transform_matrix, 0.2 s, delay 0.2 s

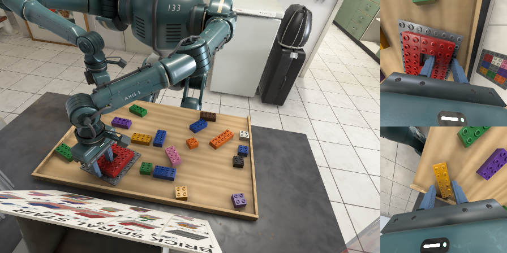R 315 -146 59, -1 0 -100, 68 74 0, 41. L 581 2 33, 0 1 -100, 98 -17 0, 41. Base. Camera 872 296 549, -71 -13 -69, -25 96 8
right matrix: -0.735 0.678 -0.008 0.315 0.678 0.735 0.004 -0.146 0.009 -0.003 -1.000 0.059; gripper: 0.041
left matrix: 0.175 0.985 0.000 0.581 0.985 -0.175 0.006 0.002 0.006 -0.001 -1.000 0.033; gripper: 0.041
base: 0.000 0.000 0.000

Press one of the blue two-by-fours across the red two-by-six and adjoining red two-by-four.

right matrix: -0.735 0.678 -0.009 0.315 0.678 0.735 0.002 -0.146 0.008 -0.005 -1.000 0.059
left matrix: 0.162 0.987 -0.003 0.579 0.987 -0.162 0.010 0.011 0.009 -0.005 -1.000 0.058
